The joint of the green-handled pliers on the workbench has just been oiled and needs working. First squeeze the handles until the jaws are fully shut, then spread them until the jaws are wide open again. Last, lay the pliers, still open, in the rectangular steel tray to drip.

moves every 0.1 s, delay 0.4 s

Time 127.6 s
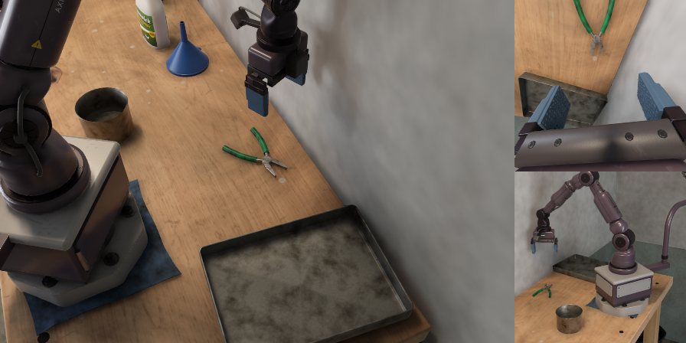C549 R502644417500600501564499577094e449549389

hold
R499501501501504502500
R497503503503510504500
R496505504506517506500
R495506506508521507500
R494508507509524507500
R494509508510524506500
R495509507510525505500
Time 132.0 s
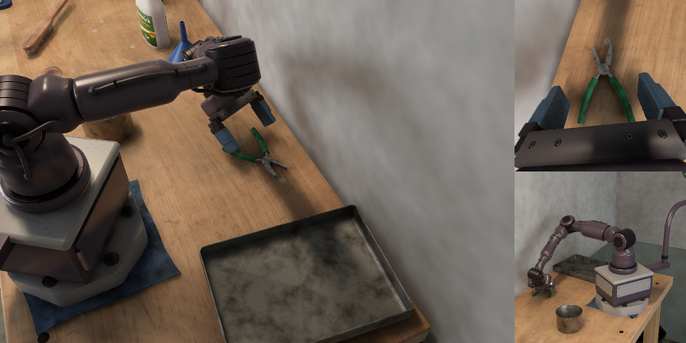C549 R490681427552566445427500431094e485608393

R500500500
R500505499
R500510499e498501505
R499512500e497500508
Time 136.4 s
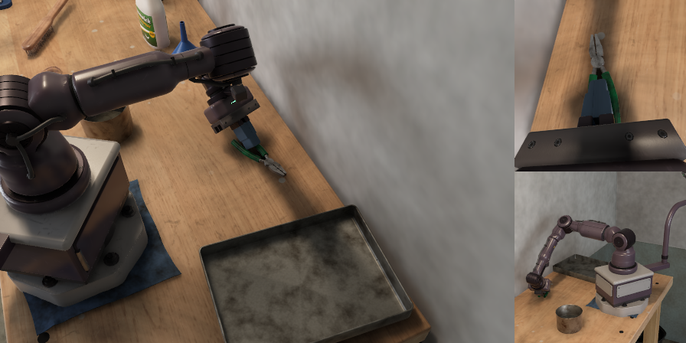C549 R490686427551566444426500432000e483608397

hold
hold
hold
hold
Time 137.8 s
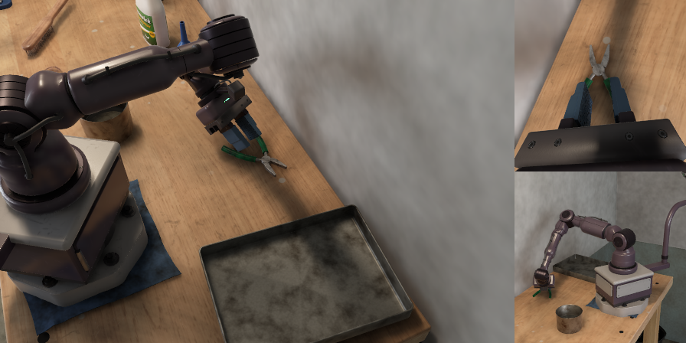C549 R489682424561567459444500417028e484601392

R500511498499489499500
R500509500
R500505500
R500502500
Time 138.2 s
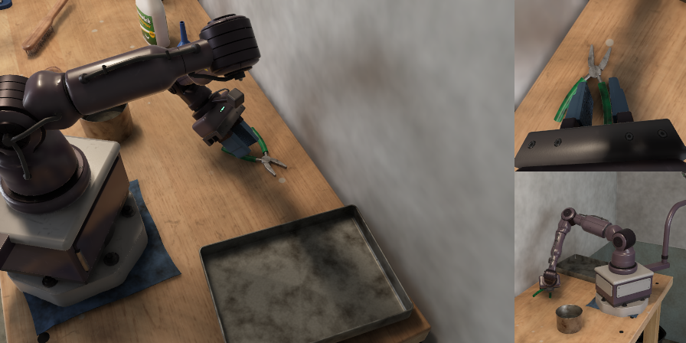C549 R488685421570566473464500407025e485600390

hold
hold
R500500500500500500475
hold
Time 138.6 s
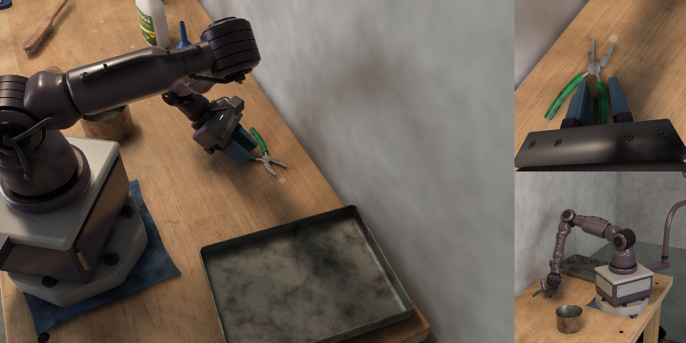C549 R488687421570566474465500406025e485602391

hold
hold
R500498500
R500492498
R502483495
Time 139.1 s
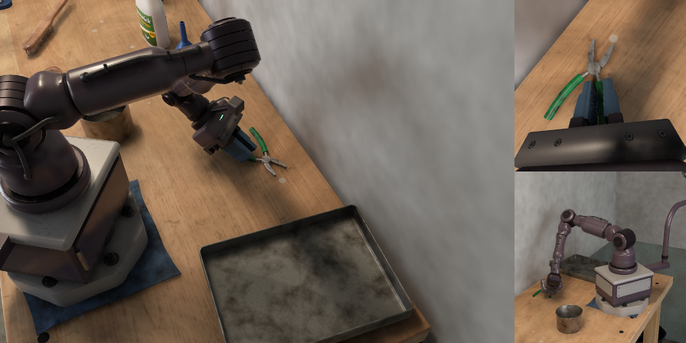C549 R488687421570566474465500406011e485602391

R505473487
R508468477500499500500
R511469464
R514474454500499500500
R517481449501499501500
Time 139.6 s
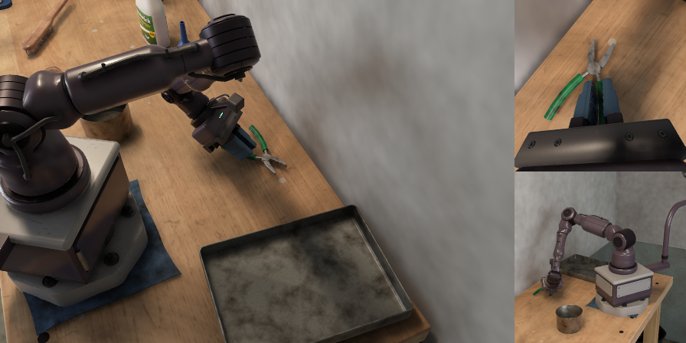C549 R489683420570566474465500406011e485596387

R518487447
R517493446500499500500
R517496446e481484455
R517500445499499499500
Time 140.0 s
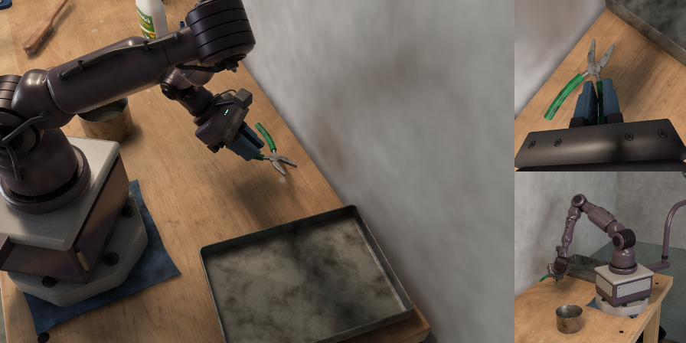C549 R494670404570567476467500406011e481580368

R518502445
R518505445
R517508447500500499500
R515510452500499499500
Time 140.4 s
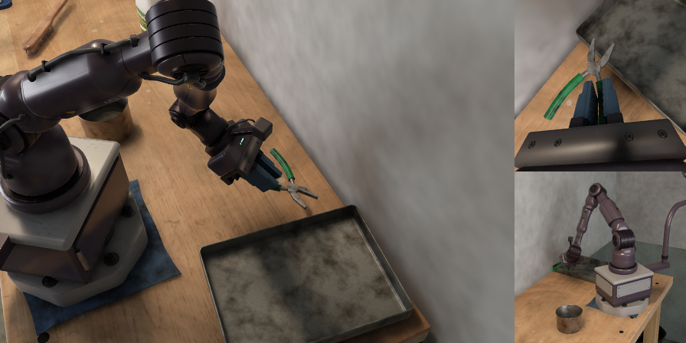C549 R503668378570567477469500405011e473572348

R513511459500499499500
R509509471
R506507482
R503504491
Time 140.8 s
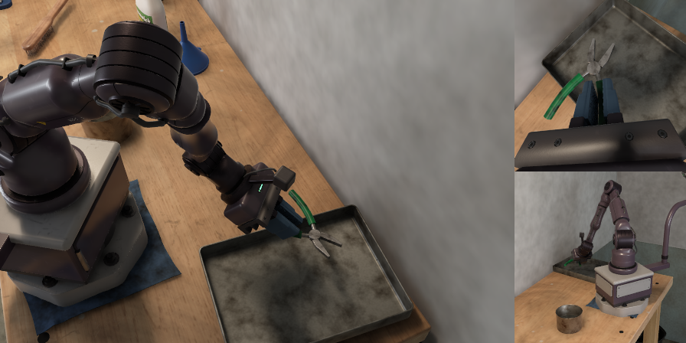C549 R509671358571566477469500405011e465572334

hold
hold
hold
hold
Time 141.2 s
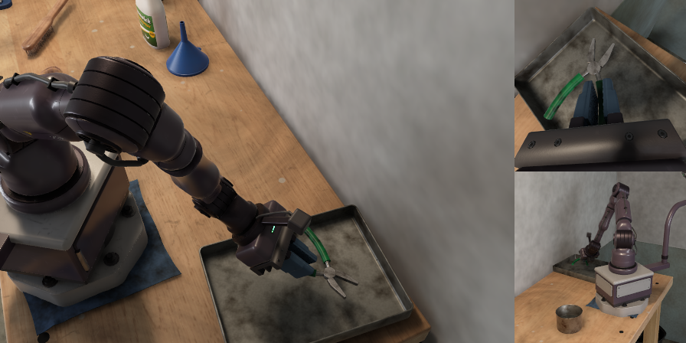C549 R513675347572566478470500405011e463574329

R500508501
R500516500
R500521500
R500520500
R500516500
R500511500
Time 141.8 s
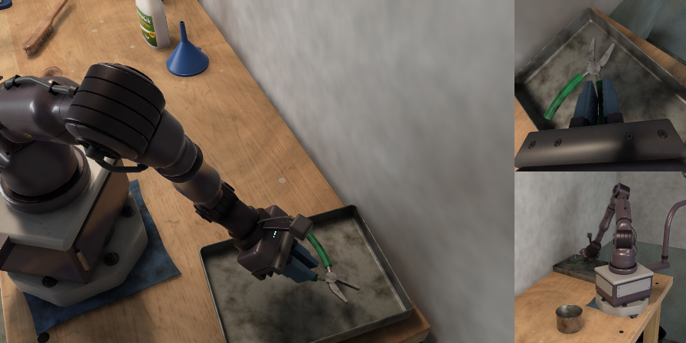C549 R513678346572566478470500405011e465578328

R500507500
hold
R500501500
hold
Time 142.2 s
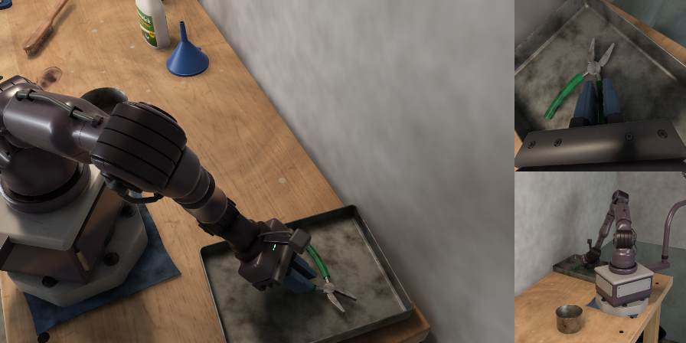C549 R513685346572566478470500405011e468585326

hold
hold
R500500500500499500513
hold
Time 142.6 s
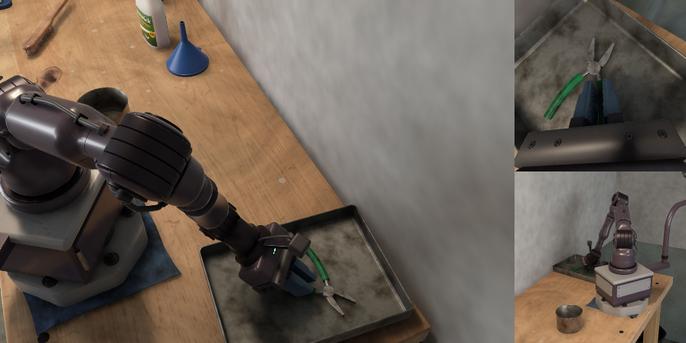C549 R513686346572566478470500405011e468586326

R500500500500500500500
hold
R500496500
R499490500
R498480500e494479506
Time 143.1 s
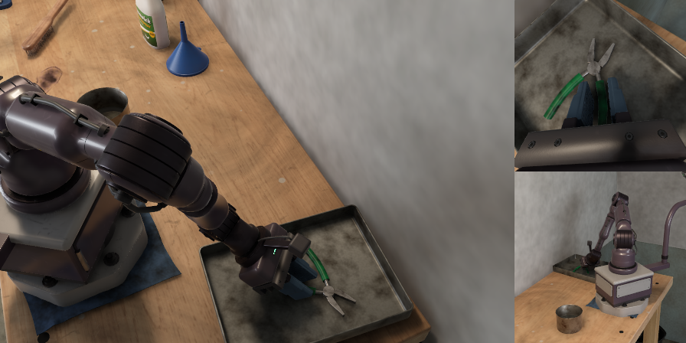C549 R513686346572566478471500404024e468586326

R497471501
R496465502500500500540
R493465502500500500540
R491471502500500500540
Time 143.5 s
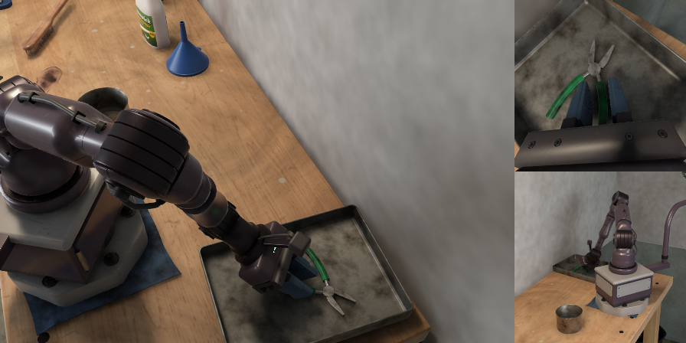C549 R513683346572566478471500404024e467582327

R492480503500500500540
R494488502500500500528
hold
hold
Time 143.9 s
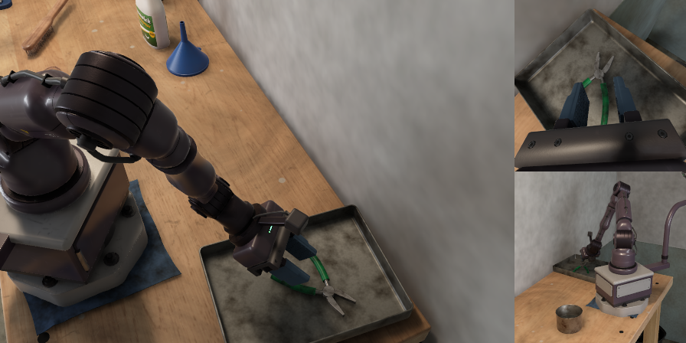C549 R510668347572566478471500404066e459567331

hold
hold
hold
hold
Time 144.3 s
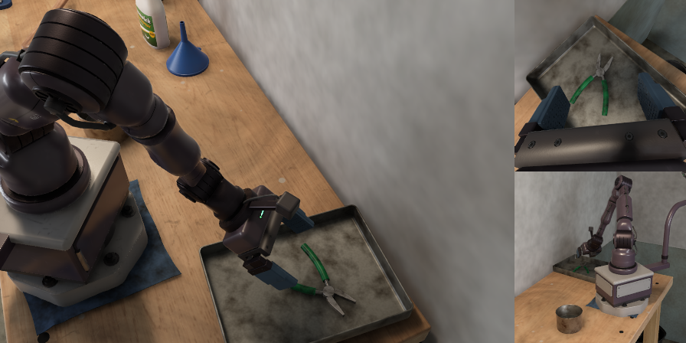C549 R508665348572566478471500404094e457564332

hold
hold
hold
hold
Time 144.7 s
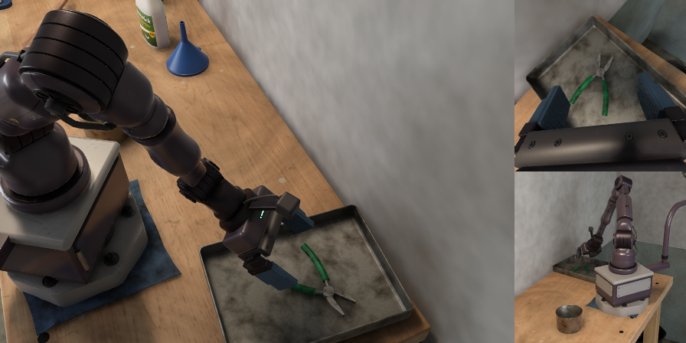C549 R508665348572566478471500404094e457564332

hold
hold
hold
hold
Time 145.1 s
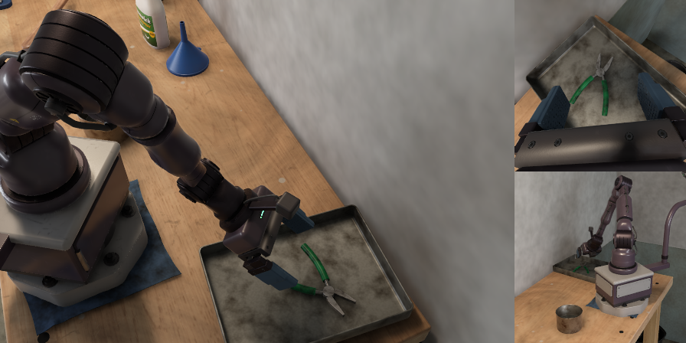C549 R509665348572566478471500404094e457564332

done
